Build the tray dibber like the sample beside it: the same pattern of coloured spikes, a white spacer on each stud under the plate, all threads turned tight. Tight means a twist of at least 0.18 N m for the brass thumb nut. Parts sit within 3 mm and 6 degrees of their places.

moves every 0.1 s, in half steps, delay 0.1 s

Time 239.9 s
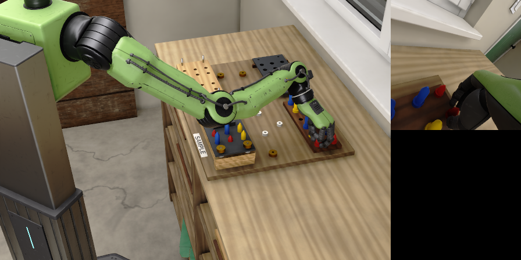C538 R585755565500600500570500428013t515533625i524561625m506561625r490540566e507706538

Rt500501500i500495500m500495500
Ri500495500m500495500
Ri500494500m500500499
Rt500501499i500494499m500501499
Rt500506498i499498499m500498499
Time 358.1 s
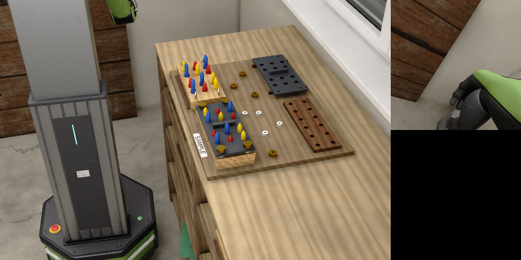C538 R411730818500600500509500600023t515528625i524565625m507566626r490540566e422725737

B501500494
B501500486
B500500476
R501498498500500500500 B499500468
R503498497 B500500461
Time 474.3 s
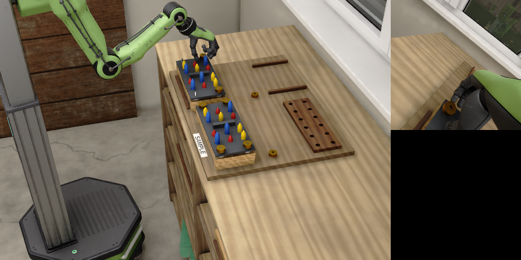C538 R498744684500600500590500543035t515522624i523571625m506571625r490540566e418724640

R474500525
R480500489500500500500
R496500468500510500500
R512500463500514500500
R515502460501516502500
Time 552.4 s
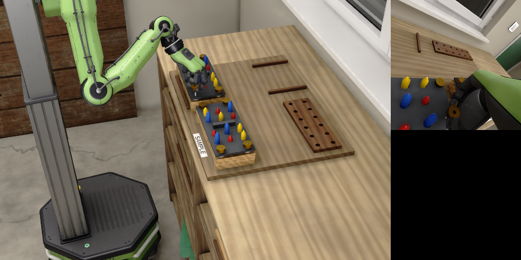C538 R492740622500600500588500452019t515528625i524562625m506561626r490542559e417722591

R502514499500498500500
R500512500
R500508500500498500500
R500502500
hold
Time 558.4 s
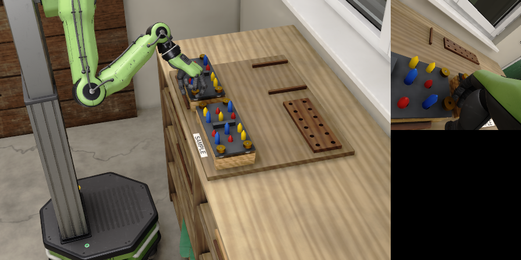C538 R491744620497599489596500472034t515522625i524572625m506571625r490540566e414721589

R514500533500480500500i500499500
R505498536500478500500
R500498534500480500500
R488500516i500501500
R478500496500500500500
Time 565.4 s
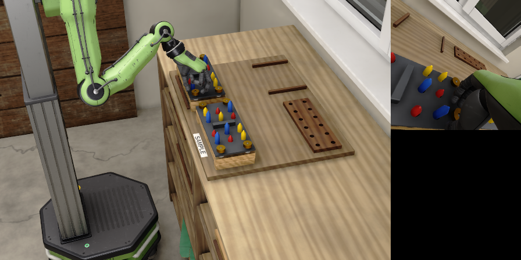C538 R492744627498599488599500486035t515522625i524572625m506572625r490540566e414725595

R478500496500500500500
R480500477500512500500
R489500466500522500500
R487502458500526500500
R486502462500524500500m500494498
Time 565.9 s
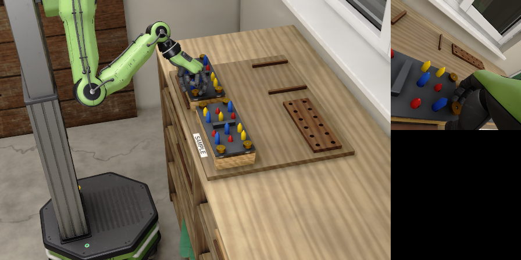C538 R489744621497599489597500474038t515522625i525576626m506573626r490540566e412721588

R503502482
R525500505499498502500i499494500m500499500
R525498526498486501500i499495500m500501501
R514498533500480500500i500499500
R505500536500478500500
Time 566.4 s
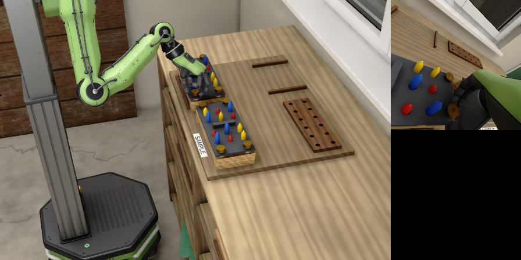C538 R492744624497599488598500479034t515522625i523571625m506572625r490540566e414723592

R499500532500480500500
R488500516i500501500
R478500496500500500500
R480500477500512500500
R489500464500522500500
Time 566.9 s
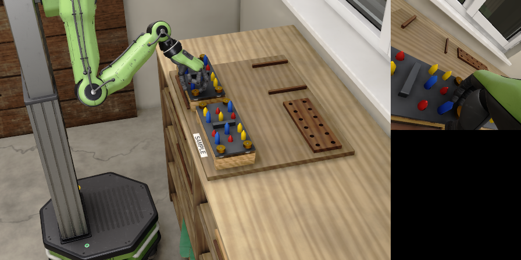C538 R490744625498599488599500483037t515522625i524572625m507577626r490540566e412724592

R487502458500526500500m499495499
R486502462500524500500m499493498
R505502482500512500500i499495499
R525500505500498500500i499493499m500499500
R525498526500488500500m500501501
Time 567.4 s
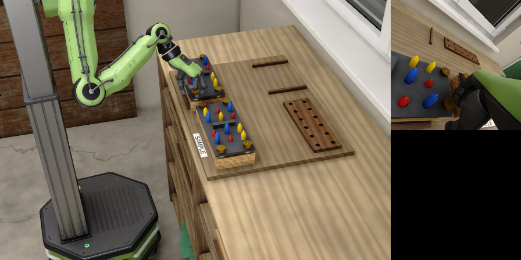C538 R490744619497599489595500470034t515522625i524572625m506570625r490540566e414721589

R514500533500480500500i500499500
R505500536500478500500i500501500m500501500
R499498532500480500500
R488500516
R478502496500500500500
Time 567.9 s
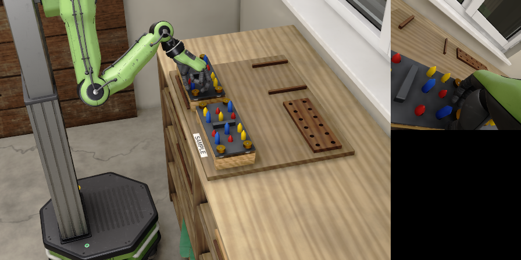C538 R491744627498599488599500486035t515522625i524571625m506572625r490540566e413725595

R480500477500512500500
R489500466500520500500
R487502458500524500500m499495499
R486502460500524500500m499493499
R503500482i499496500m500497499
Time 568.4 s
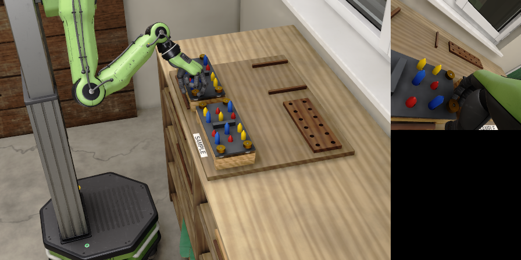C538 R488744619497599489595500469037t515522625i524576625m506571625r490540566e411720587

R525500507499500502500i499494500m500499500
R527500525498488501500i499495500m500501500
R514500533500480500500i500499500
R504498534500478500500
R499498532500480500500
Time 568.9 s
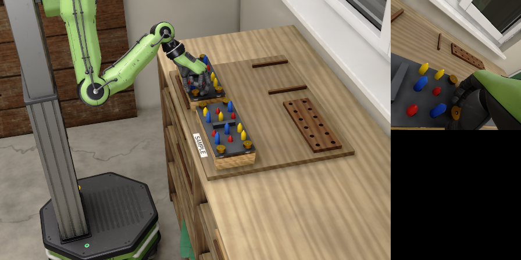C538 R492744626498599488599500483035t515522625i524571625m506572625r490540566e414724594

R488500516i500501500
R478500496500500500500
R480500477500512500500
R487502464500520500500
R487502458500524500500
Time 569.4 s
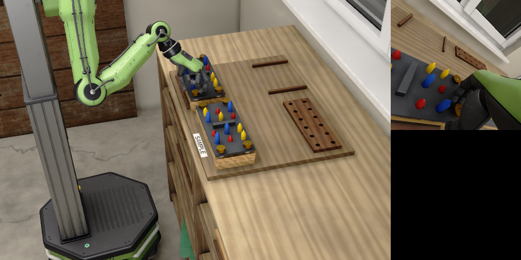C538 R489744622497599489597500477038t515522625i524574626m506575626r490540566e412723590

R486500462500524500500m500493499
R505500482i499495499m500497499
R525500505500500500500i499493499m500499500
R525500526500488500500m500501500
R514500533500480500500i500499500
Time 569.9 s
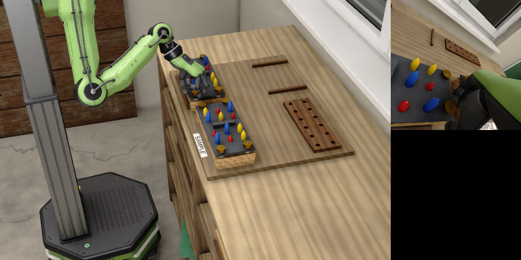C538 R492744621497599489596500473034t515522625i524570625m506571625r490540566e414722590

R505500536500478500500i500501500
R499498532500480500500
R488500516
R478500496500500500500
R480500477500512500500
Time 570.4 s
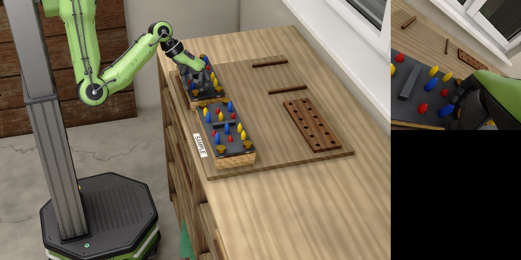C538 R490744626498599488599500484036t515522625i524571625m507575626r490540566e412724594

R489502464500520500500
R487502458500524500500m499495499
R486500462500524500500m499494499
R503500482
R524500503499500502500i499494500m500499500
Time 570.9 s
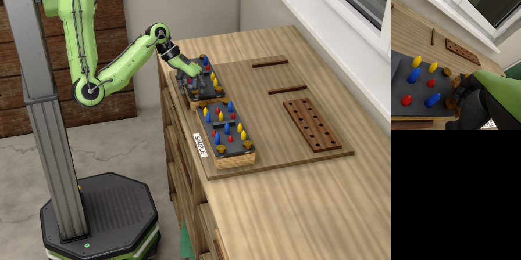C538 R489744619497599489595500469035t515522625i524573625m506571625r490540566e412720587

R524500509i499495500m500501500
R512500505500498500500i500499500
hold
hold
Ri500501500
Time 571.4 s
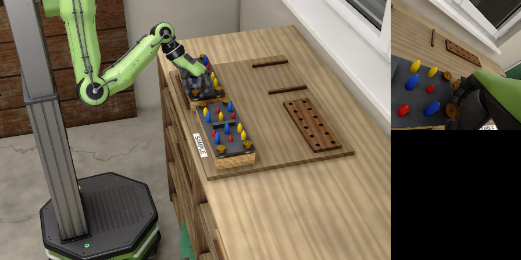C538 R492744620497599489596500471035t515522625i524571625m506572625r490540566e415722589

hold
R501500510500494500500
R503500522500486500500
R504498532500480500500
R503498537500478500500
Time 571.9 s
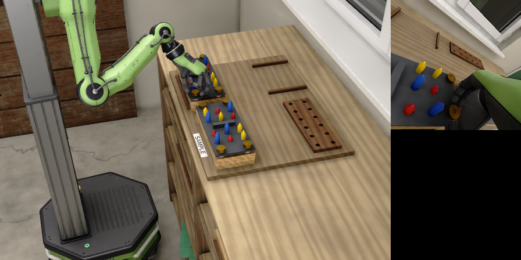C538 R492744624497599488598500479035t515522625i524572625m506572625r490540566e414724593

R496500526500484500500
R481502508500494500500
R477500486500506500500
R484500469500518500500
R490502461500524500500
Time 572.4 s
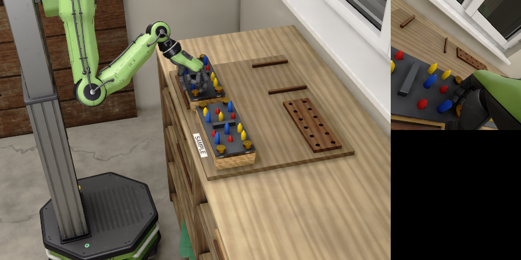C538 R489744624498599488598500481038t515522625i524572625m507578626r490540566e412723591

R487502458500526500500m499493499
R493500471498518501500m500494499
R515500493498506501500i499494500m500498500
R526500517500492500500i499494499m500501500
R520500531500484500500
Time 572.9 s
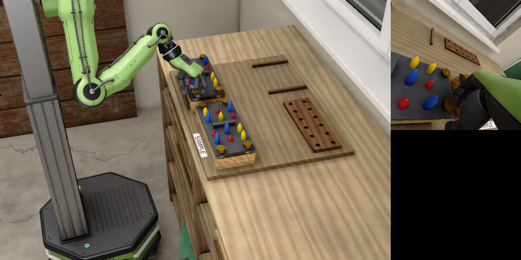C538 R492745621497599489596500474034t515522625i523570625m506571625r490540566e414722590

R509498535500480500500i500501500
R504498534500478500500
R495500525500484500500
R481502506
R477502486500506500500
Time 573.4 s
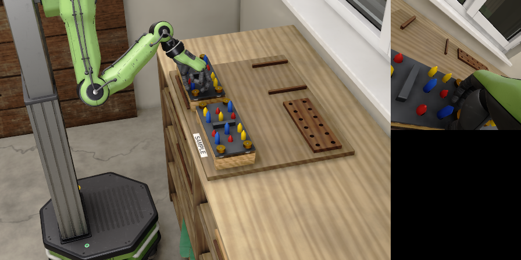C538 R490744626498599488599500486036t515522625i524572626m506573625r490540566e412725595

R484500469500516500500
R488500462500524500500
R487500458500526500500m499493499
R495500470498520501500m500494499
R515500493498506501500i499494499m500498500
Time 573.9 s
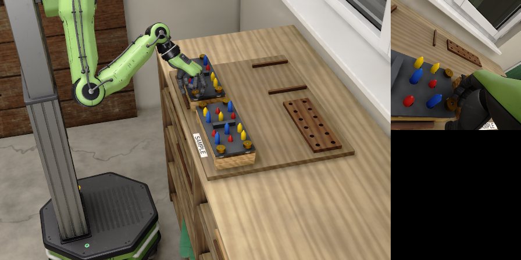C538 R488745619496599489595500470037t515522625i524576626m506571625r490540566e412720587

R526500517500492500500i499494499m500501500
R520500531500482500500i500498499
R509500535500478500500
R502500535500478500500i500501500
R495500525500484500500
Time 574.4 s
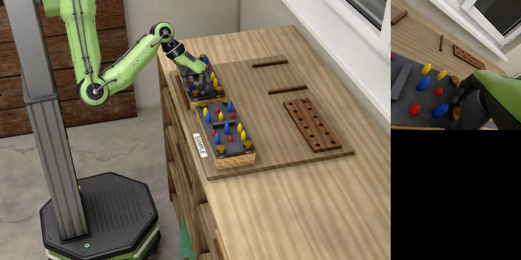C538 R492745626498599488599500484035t515522625i524571625m506572625r490540566e414725594

R483500505500494500500
R479500486500506500500
R485500471500518500500
R488502462500524500500
R485500459500526500500m499494499
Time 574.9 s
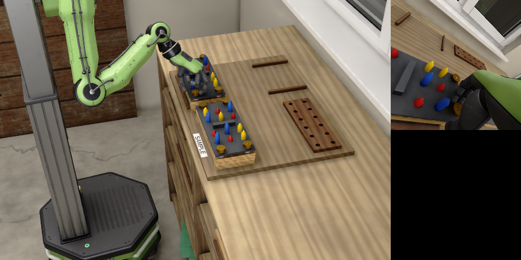C538 R489744621498599489597500475038t515522625i525576625m506574626r490540566e412722589

R492500469498520501500m500494499
R515500493498506501500i499494500m500498500
R526500517500492500500i499494500m500501500
R520500531500484500500i500498500
R511500534500480500500m500501500
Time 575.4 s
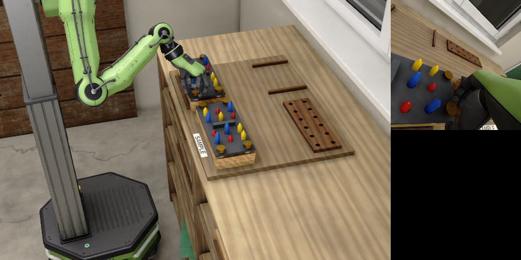C538 R492745622497599489597500475034t515522625i523570625m506572625r490540566e414723591

R504500534500478500500i500501500
R493500525500484500500
R481500506i500501500
R477500486500506500500
R487500471500516500500
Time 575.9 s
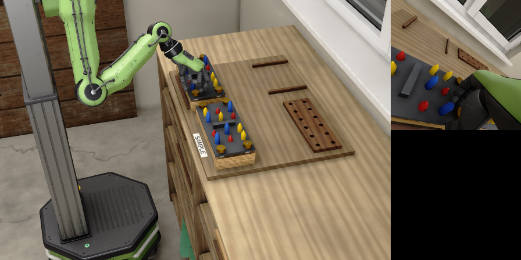C538 R490744626499599488599500485036t515522625i524572625m507575626r490540566e411724593

R490502461500524500500
R485502459500526500500m499494499
R493500471498518501500m499495499
R515500493498506501500i499494500m500499500
R526500517500494500500i499494499
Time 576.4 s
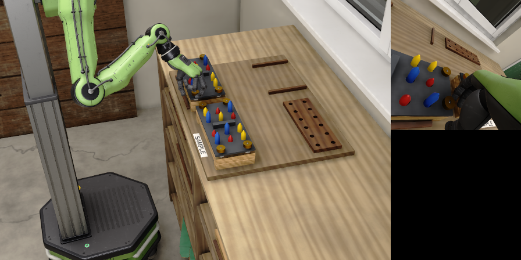C538 R490745619497599489596500471035t515522625i524572626m506571625r490540566e413721588

R520500530500484500500i500498499
R509498535500478500500
R503500537500478500500i500501500
R495500525500484500500i500501501
R483500505500494500500
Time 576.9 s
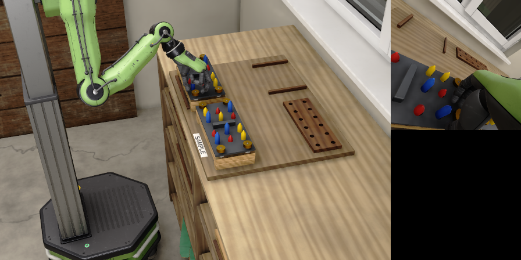C538 R492745627498599488599500486035t515522625i524572625m506571625r490540566e413725595

R477500486500506500500
R484500469500518500500
R488502460500524500500
R485502457500526500500m499494499
R492502469499518502500m499494498
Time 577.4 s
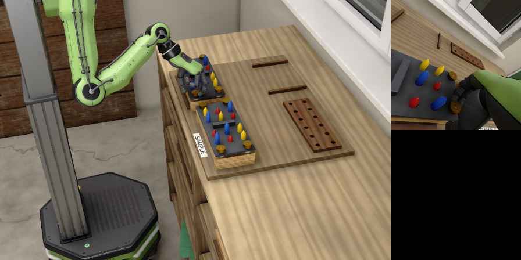C538 R488745620497599489596500473038t515522625i525577626m506573626r490540566e411721587

R517500493499506502500i498494499m500498500
R528498516500492500500i499494499m500501500
R520500531500484500500
R509500535500480500500i500500499m500501500
R502498535500478500500i500501500
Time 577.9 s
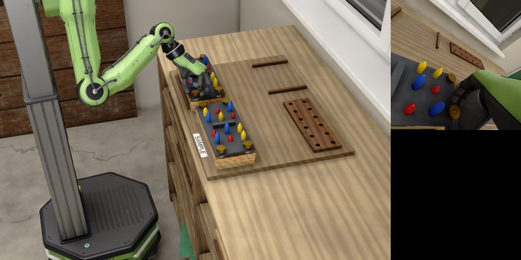C538 R492745625497599488598500481035t515522625i524571625m506572625r490540566e414724593

R495498525500484500500
R481500506
R477502486500506500500
R487500471502516499500
R490502459500524500500
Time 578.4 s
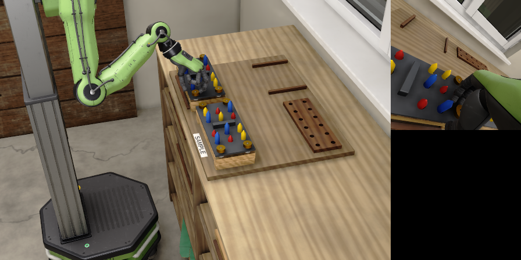C538 R489745623498599488598500479038t515522625i524572625m507577626r490540566e412723591

R485502457500526500500m499493499
R493500471501520502500m499494499
R515500495500506500500i499494500m500499500
R526500509500496500500i499494500
R517500507i500497500
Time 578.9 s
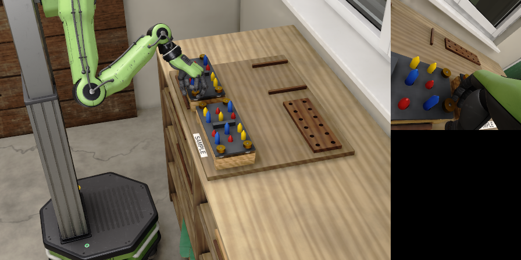C538 R491745620497599489596500471034t515522625i523571626m506571625r490540566e414722589

Ri500500499
Ri500501500
hold
Ri500501500
R501500504498498501500
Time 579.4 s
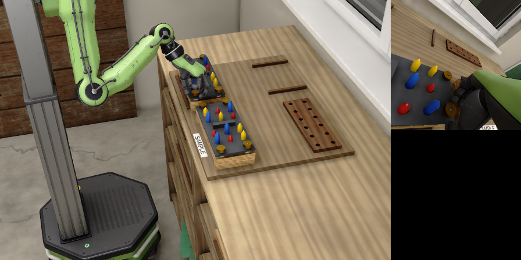C538 R492745620497599489596500471035t515522625i524572626m506571625r490540566e414722589

R504500511494486502500
R503500518490472503500
R500500515488470502500
R500500508490474501500
R499502504490478501500
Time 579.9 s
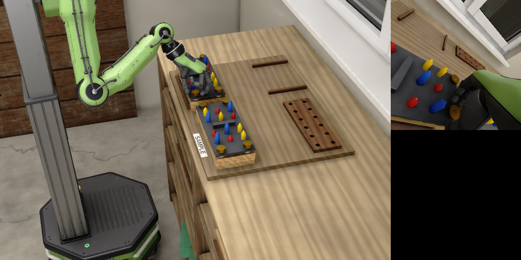C538 R492745622498598480600500491035t515522625i524572625m506571625r490540566e413723592

R499502502490480501500
R498500501494486500500
hold
hold
hold
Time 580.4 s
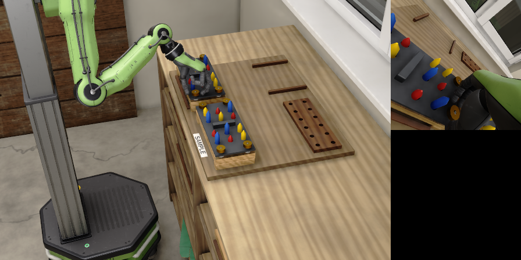C538 R492745622500597475600500501035t515522625i523572625m506571625r490540566e412723591

Rt500507500i500496500m500495500
hold
Ri500496500m500495500
Rt500506500i500496500m500495500
Rt500505499i500496500m500495500
Rt500500499i500496500m500495500
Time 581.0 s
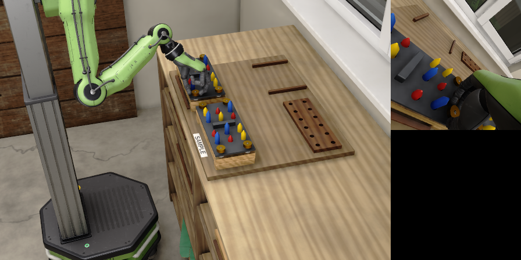C538 R492745622500597475600500501021t515529625i523566625m506565626r490540566e412723591

Ri500495500m500500499
Ri500496500m500500499
Ri500495500
Ri500497500
Rt501510497i499495498m500495498r500500499
Rt502521494i499491496m499490496r500500497
Rt503528490i498487495m499486494
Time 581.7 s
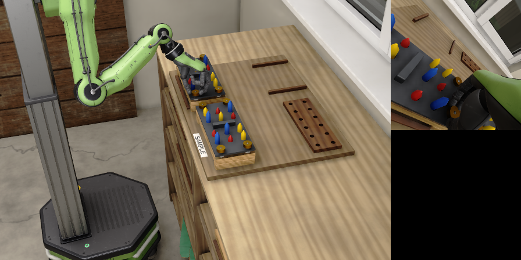C538 R492745622501597475600500501019t515529624i524562625m506564625r490540565e412723591

Rt502519494i499491497m500491496r500500497
R500500500502506501500t501517495m500491497r500500497
R501500498508518500500
R501500498514526498500r500500497
R501500498514528498500
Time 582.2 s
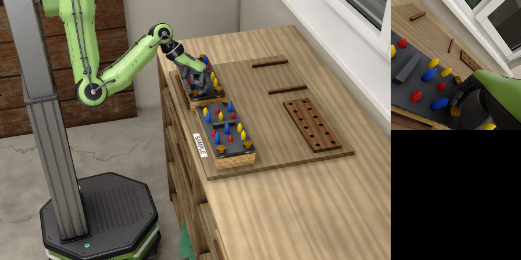C538 R492745622499598480600500493017t515531624i524561625m506563625r490540561e413723591

R501500496514528498500t503520493i498491497m500490496r500501497
R501500496514528498500t504523492i498490497m499488495
R499500496514528498500t505526490i498489496m499487494r500501498
R499500496515528495500t506526490r500501499
R498500494515528493500
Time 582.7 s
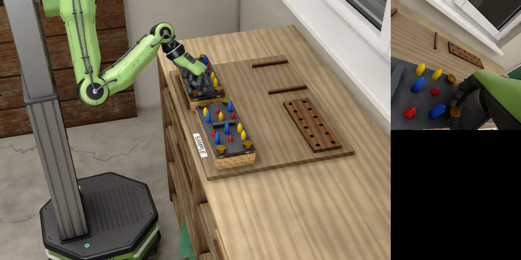C538 R492745623498600494595500467016t512531624i524560625m506564625r490541557e414723591

R498500494515528493500r500501499
R498500494517526493500
R496500495516526491500
R496502495517524488500t508526490r500501500
R496502495519524488500
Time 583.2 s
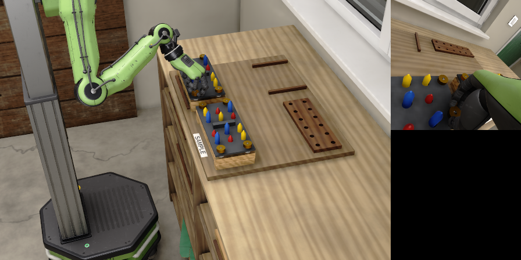C538 R492745622507599510583500444016t512531624i524559625m506564624r490542556e412721588

R497502497514518490500
R498500499507508496500
R499500498
Rt510525491i496488496m500486495
hold
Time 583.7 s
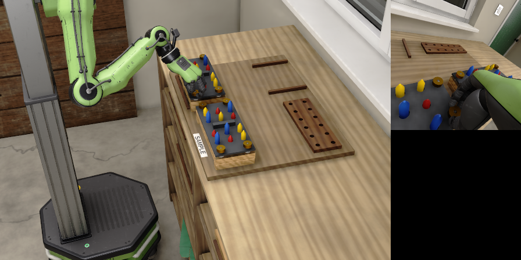C538 R492745622512598515578500438015t512532623i525560625m506564624r490543556e410720586

Rt505513496i498494498m500493498
Rt499500500i501499500m500499500
Rt500499500i501501500m499501500
Rt500498500i500503500m500502500
Rt501497499i500504499m500504499
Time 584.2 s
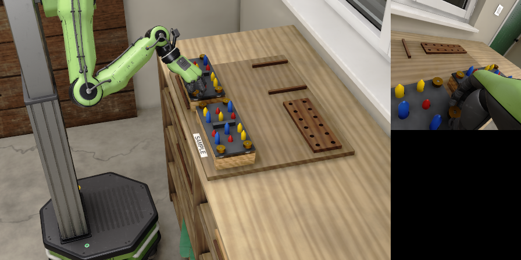C538 R492745622512598515578500438021t511529624i525562625m506566625r490543556e410720586

Rt501493500i500509499m500508500r500499502
Rt502493500i500510499m500506500r500498506
Rt502495501i499507501m500503501r500497507
Rt502498501i499503501r500498506
Rr500499504
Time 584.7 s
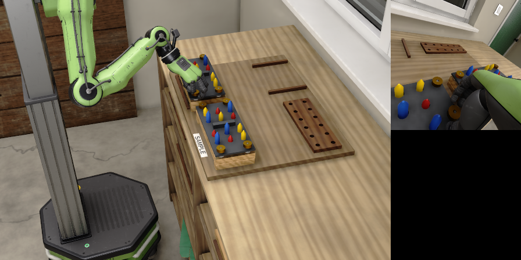C538 R492745622512598515578500438036t514522624i524572625m506572625r490540563e410720586

R501500502497496503500t501500500r500500503
R501500504488486510500
R503500503481476514500
R504498505479472513500
R501498504480470510500
